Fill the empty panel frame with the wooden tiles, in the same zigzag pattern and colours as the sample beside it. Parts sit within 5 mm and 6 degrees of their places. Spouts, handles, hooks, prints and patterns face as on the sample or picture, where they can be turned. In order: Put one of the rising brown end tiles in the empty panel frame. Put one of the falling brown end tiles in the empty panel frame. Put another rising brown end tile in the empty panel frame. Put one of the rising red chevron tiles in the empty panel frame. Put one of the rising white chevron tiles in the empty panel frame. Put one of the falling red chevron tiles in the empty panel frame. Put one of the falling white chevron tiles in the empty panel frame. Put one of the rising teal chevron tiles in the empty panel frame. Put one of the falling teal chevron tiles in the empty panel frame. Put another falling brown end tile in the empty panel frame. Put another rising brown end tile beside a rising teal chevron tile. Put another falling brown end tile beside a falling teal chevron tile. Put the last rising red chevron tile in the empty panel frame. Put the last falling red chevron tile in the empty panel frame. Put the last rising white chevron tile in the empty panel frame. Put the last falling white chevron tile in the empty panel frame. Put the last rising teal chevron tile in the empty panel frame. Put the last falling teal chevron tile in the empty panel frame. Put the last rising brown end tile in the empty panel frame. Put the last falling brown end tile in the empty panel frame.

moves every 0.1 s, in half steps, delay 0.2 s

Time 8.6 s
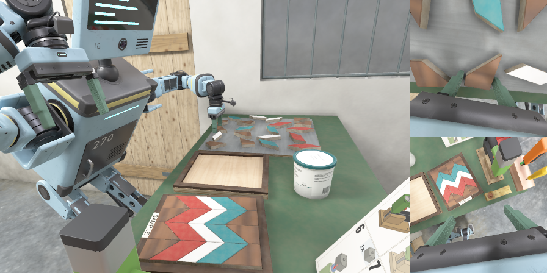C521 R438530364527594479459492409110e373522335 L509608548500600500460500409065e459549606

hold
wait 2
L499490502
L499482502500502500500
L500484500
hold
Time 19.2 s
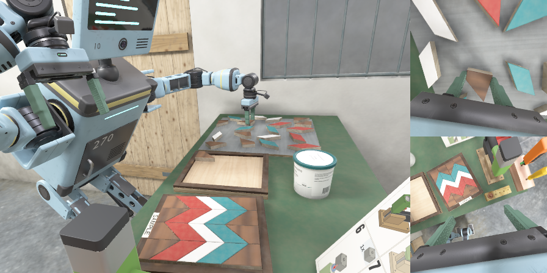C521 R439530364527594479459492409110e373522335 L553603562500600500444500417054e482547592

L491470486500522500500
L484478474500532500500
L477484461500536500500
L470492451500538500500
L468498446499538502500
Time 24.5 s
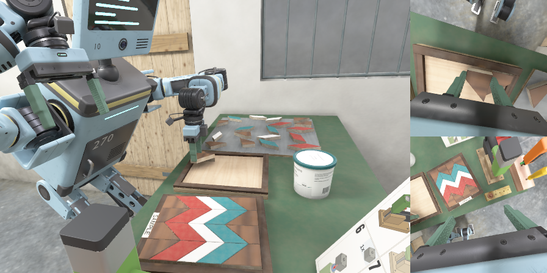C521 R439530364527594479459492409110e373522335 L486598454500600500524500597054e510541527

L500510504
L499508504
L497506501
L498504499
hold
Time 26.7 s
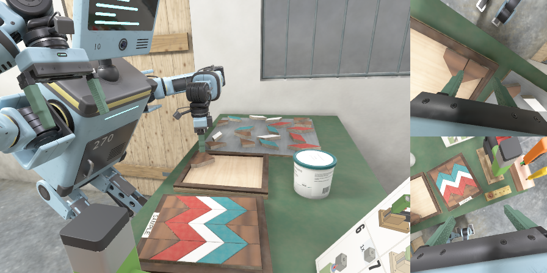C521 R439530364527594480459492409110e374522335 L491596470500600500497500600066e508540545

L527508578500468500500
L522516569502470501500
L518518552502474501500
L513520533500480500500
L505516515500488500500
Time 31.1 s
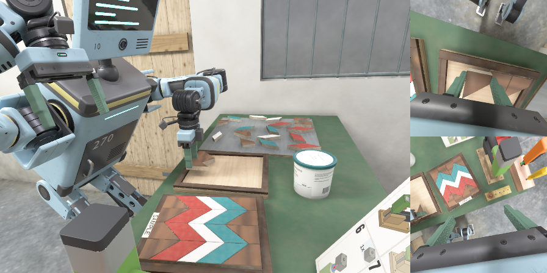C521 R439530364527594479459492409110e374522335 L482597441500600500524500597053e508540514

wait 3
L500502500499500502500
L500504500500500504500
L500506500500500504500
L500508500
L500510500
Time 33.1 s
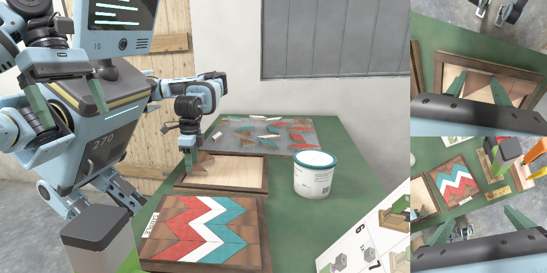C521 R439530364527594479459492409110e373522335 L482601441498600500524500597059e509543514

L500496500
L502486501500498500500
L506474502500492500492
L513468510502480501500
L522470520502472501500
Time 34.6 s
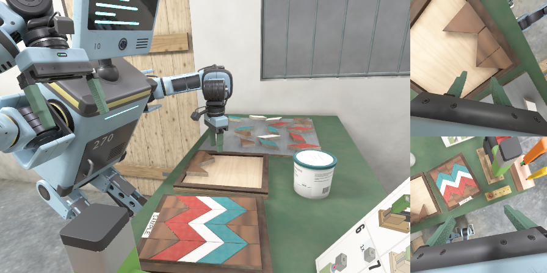C521 R439530364527594480459492409110e373522335 L506593462498600500459499591051e509539538

L554500548500462500500e491500544
L554500548501462498500e491498539
L554500548503464499500e491496533
L554502548503464499500
L554500548501462498500
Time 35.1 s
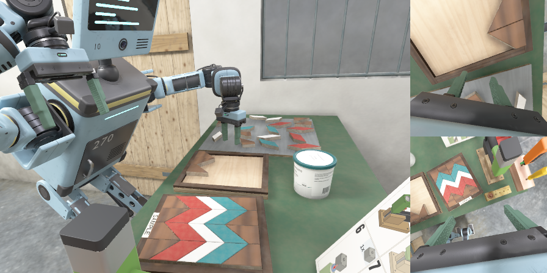C521 R439530364527594479459492409110e373522335 L521593475499600500429499571051e507540550

L556502548500462500500
L556500548500462500500
L554500548501462498500
L554500548501462498500e493496519
L552500547501462498500
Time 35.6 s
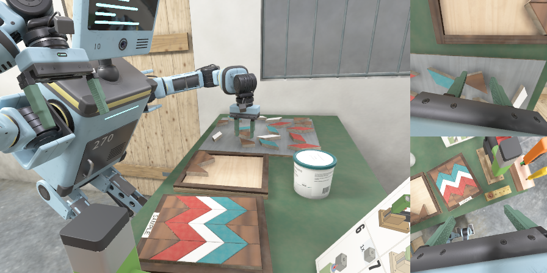C521 R439530364527594479459492409110e373522335 L536593488499600500409499542051e505540558

L549500544501462498500
L543502537500464500500
L530504527500474500500
L517504516501484498500
hold
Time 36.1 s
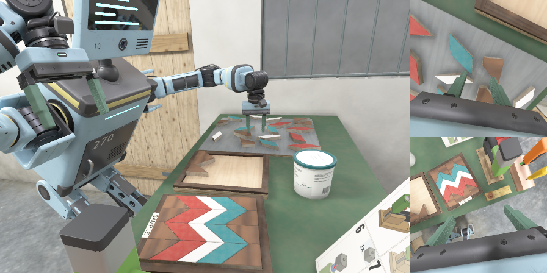C521 R439530364527594479459492409110e373522335 L549594499499600499400499509051e503541561

hold
L500500500
hold
B502501500
B509505500
B522511499
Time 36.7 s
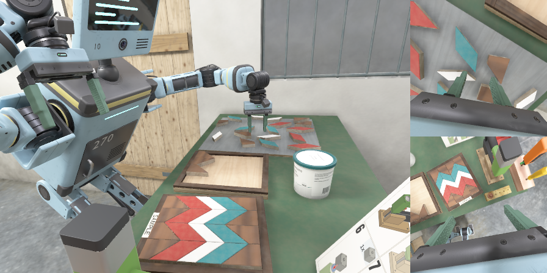C521 R439530364527594479459492409110e373522335 L550594501500600500400500504051e503541562

B536517498
B546522498
B552526498
B552526497
B548524497
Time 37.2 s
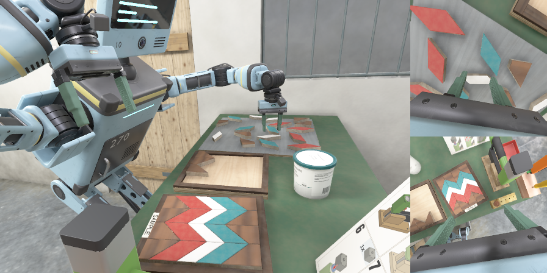C521 R457530364527594479458492409110e388522336 L569594500500600500400500505051e519541562

B539519498
B528514499
B515507499
L496496500500500500500
hold
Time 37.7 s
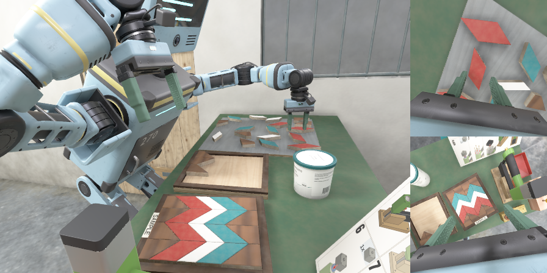C521 R480530365527594479457492410110e413522336 L594594500500600500400500505051e546541562

hold
hold
hold
hold
hold
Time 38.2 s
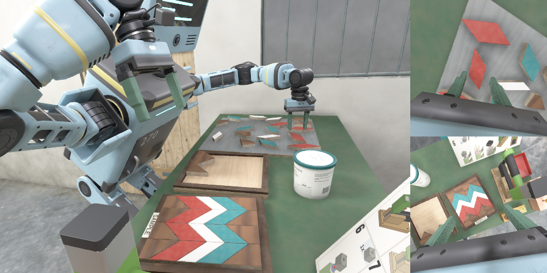C521 R480530365527594479457492410110e414522336 L593594500500600500400500506051e547541561

L500512500
L501524503
L501530503
L501526503
L499520502500498500500
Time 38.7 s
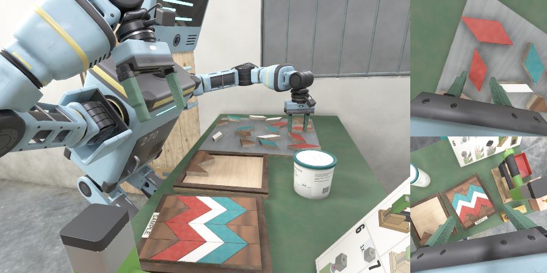C521 R480530365527594479457492410110e414522336 L593597500500600500400500505051e547542562

L500510500
L500504500
hold
hold
hold
hold
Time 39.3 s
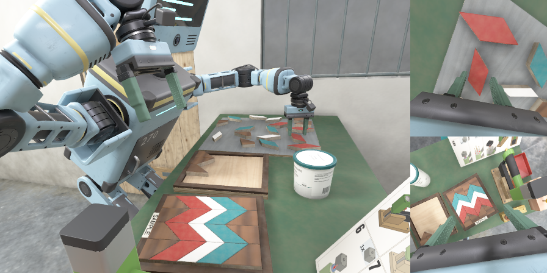C521 R480530365527594479457492410110e414522336 L593601500500600500400500505051e547544562

L503508499500504500500
L503514497500506500500
L503516497
L501512498
L500508500
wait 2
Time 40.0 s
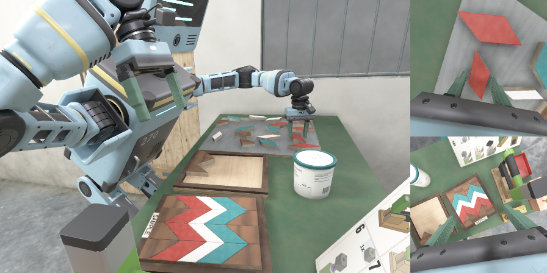C521 R480530365527594479457492410110e414522336 L594604500500600500400500507051e547545561

L500500500500500500486
hold
hold
hold
hold
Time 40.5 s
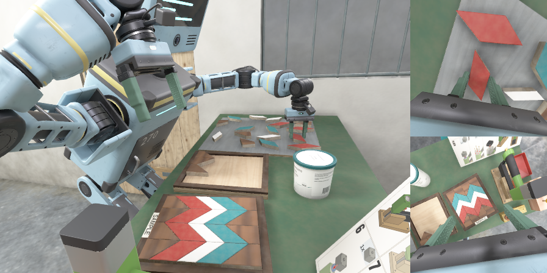C521 R480530365527594479457492410110e414522336 L594604500500600500400500507040e547545561

L500490500500500500496
L500478500
L496468499500498500500
L489466496500496500500
L474470490500490500500
L455476482502486501500e494482509
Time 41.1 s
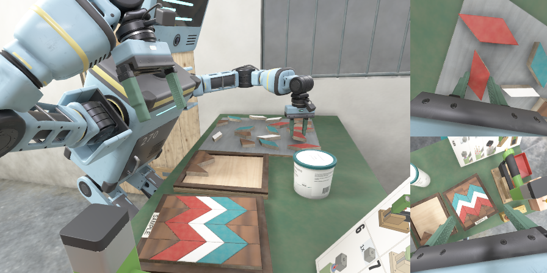C521 R480530365527594479457492410110e414522336 L594600500500600500400500507040e547544561

L431484472500484500500
L414492463500484500500
L405498462499484502500
L407500463499484502500
L407500463499482502500e503492493
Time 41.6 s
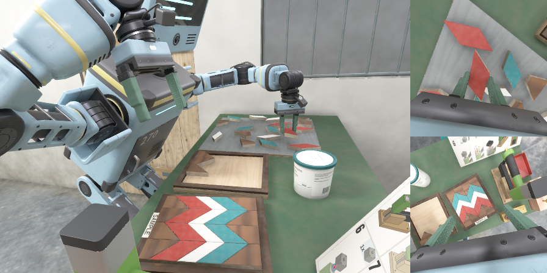C521 R480530365527594479457492410110e414521336 L579595494501600500400501494040e546541564

L406500460500482500500e507490483
L406498460500484500500e509492478
L405498462499484502500e511494468
L407500463501484503500e513488462
L407500463499484502500
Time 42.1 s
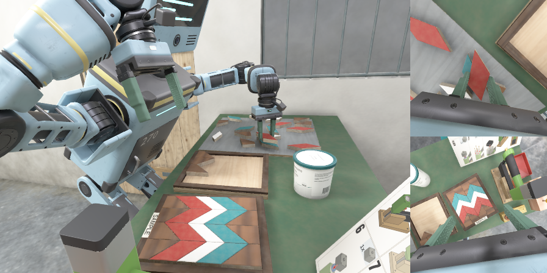C521 R480530365527594479457492410110e414522336 L554595484501600500402501479040e547540561

L408500461499484502500
L405500462499482502500
L405500462500482500500
L407498463500484500500
L415502464499484502500e506488421
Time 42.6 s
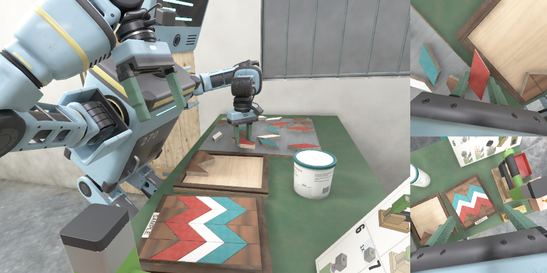C521 R480530365527594479457492410110e414522336 L529595474500600500407500464040e551537547

L426506470499484502500e501486427
L444508478499486502500
L465508486500488500500
L483508493
L494504498
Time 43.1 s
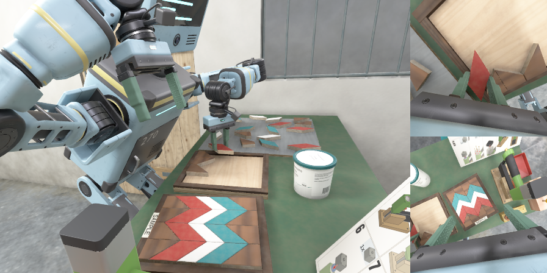C521 R480530365527594479457492410110e414521336 L507596465500600500413500451040e552534528

hold
hold
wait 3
L503502497504500500500
L504504495508500497500
L503504497508500497500
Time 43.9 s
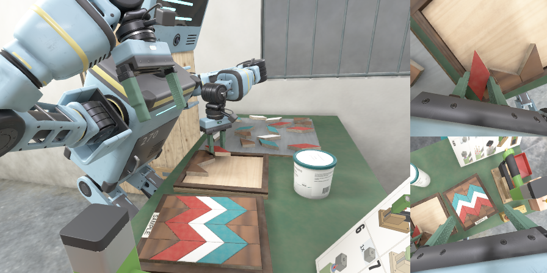C521 R480530365527594479457492410110e414522336 L505597464500600500414500449040e552534525

L501502498505500498500
hold
hold
hold
hold
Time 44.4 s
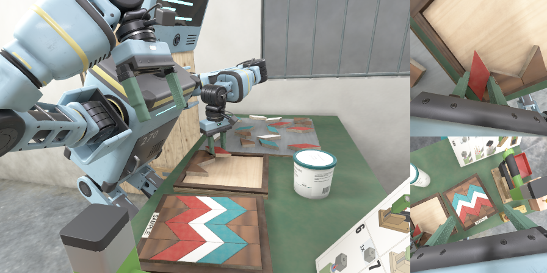C521 R480530365527594479457492410110e414522336 L506598464502600505414505449040e552534521

hold
L500502500500498500500
L500504500498498499500
L499506502496498499500
L499508502
L498510499
L497510497
L497510497
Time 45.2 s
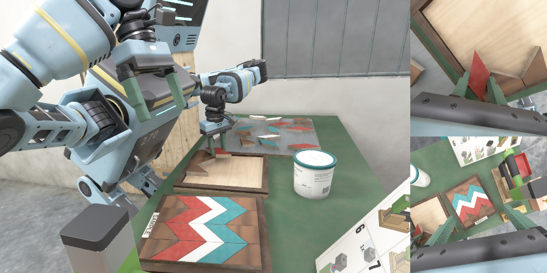C521 R480530365527594479457492410110e414522336 L506599464503600504415504447040e552535522

L498506499
L499504502
hold
hold
L500500500500500500510
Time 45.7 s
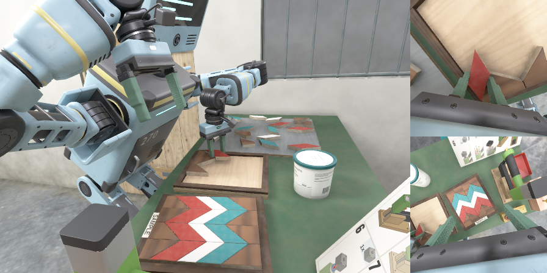C521 R480530365527594479457492410110e414522336 L505601463503600504415504447040e552536521

L500500500500500500507
hold
L502494501500502500500
L503486503500504500491
L509480510499512502500
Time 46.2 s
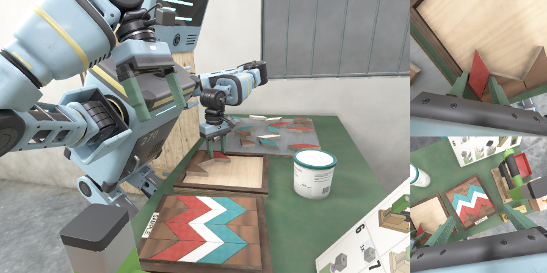C521 R480530365527594479457492410110e414522336 L505601464503600504415504447047e552536521

L518478520501522503500
L533484537501530503500
L546490553499534502500
L555494563499536502500
L559498569500538500500e485508606
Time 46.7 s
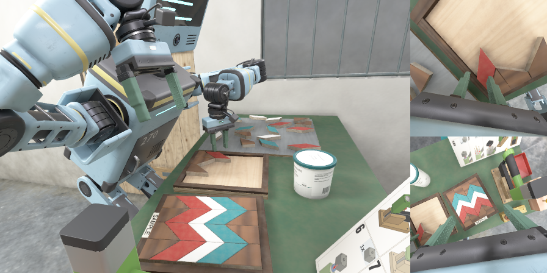C521 R480530364527594479457492410110e414522336 L509597468502600504408503461038e552535529

L558500571500538500500e476504607
L558500571500538500500
L560500571502538501500
L558502571502538501500
L558500571500536500500
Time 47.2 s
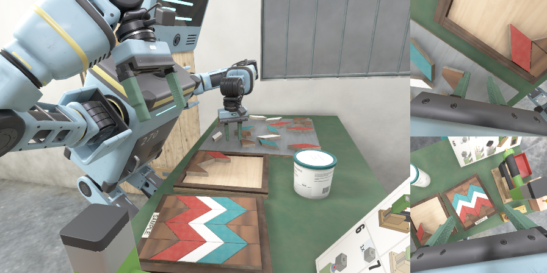C521 R480530365527594479457492410110e414522336 L523596484502600502400502491038e548537558

L558500571500536500500
L557500572500538500500
L555500572502538501500
L555500572502538501500
L556500570499538502500
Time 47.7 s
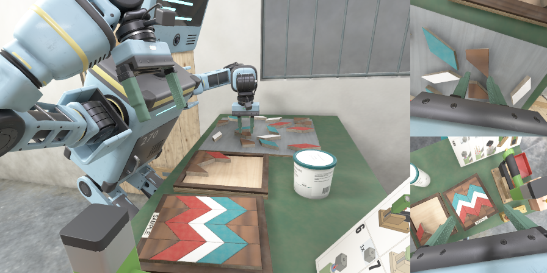C521 R480530365527594479457492410110e414522336 L540596505501600502404501528038e535542581

L555500572499538502500
L553500573500536500500
L555500574500538500500
L555500574500538500500
L553500573500538500500
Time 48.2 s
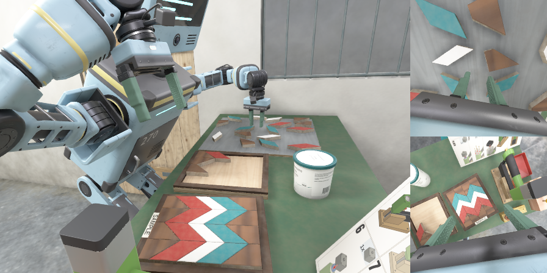C521 R480530365527594479457492410110e414522336 L555596525500600501419499559038e523545594

L553500573500538500500
L552500575500538500500
L552500575500536500500
L550500574500536500500
L550500574500538500500
